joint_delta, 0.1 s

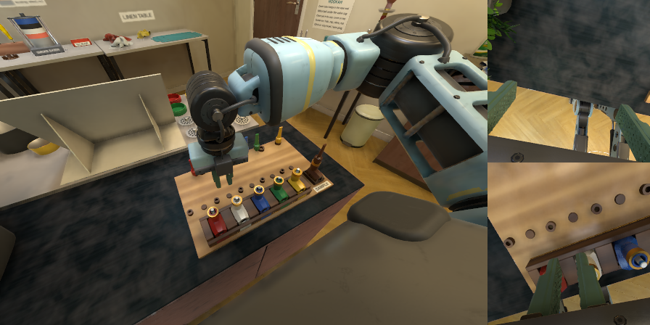R joints 141 32 -102 115 -78 82 -91, 453 -108 135, 0 0 -100, -16 -99 0, 18. L joints 153 58 -94 116 113 -101 60, 437 271 262, 0 0 -100, 0 -100 0, 110. Torso joints 277. Base. Head -29 48. Camera 221 -38 466, 59 -32 -74, -48 -88 0

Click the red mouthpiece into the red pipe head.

R480450497385495503542500 B500500500
